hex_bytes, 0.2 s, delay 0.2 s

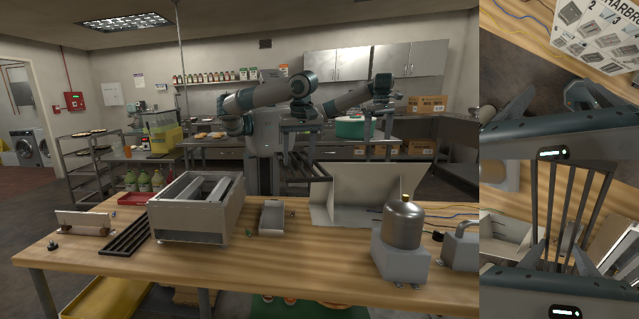R 189 236 779, 1 97 23, -100 0 4, 70. L 638 243 1090, 0 100 1, -92 0 -40, 128. Base. Camera 553, -2 27 96, 100 6 0

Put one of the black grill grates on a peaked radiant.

7FF809812800800800881800800800800800800000800800800
